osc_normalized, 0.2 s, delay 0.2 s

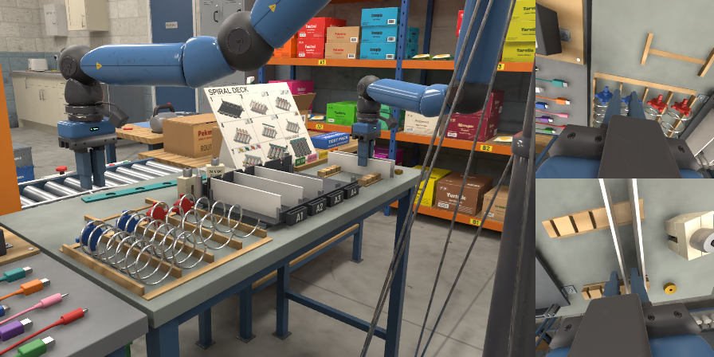R 407 -318 898, 0 -1 -100, 0 -100 1, 22. L 590 482 971, 0 0 -100, 1 -100 0, 17. Base. Camera -222 920 1219, 61 -74 -27, -77 -64 1

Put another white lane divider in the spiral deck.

[0.000, 0.000, 0.000, 0.000, 0.000, 0.000, 1.00, 0.000, 0.000, 0.000, 0.000, 0.000, 0.000, 0.64, 0.000, 0.000, 0.000]
